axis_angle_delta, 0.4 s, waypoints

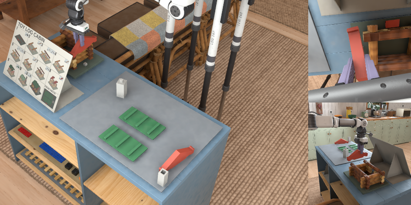R 670 -297 179, 0 2 -100, 17 -99 -2, 24. Base. Camera 1653 1036 1360, -55 -46 -70, -67 74 5

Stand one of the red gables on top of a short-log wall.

position: 0.2 -4.7 -1.9; rotation: -0.08 0.00 -1.00 6.4; gripper: 0.0
base: 0.0 0.0 0.0
